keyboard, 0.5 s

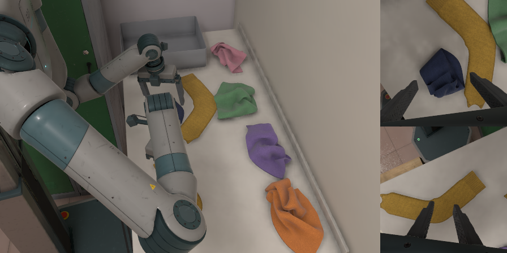R -82 890 652, 0 100 0, 38 0 92, 44. L -107 947 1019, 13 99 9, 97 -11 -21, 121. Base. Camera 1029, -1 73 68, 100 1 0

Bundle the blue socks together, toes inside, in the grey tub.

L> d2 f3 w7 k7 q12 l3 z3
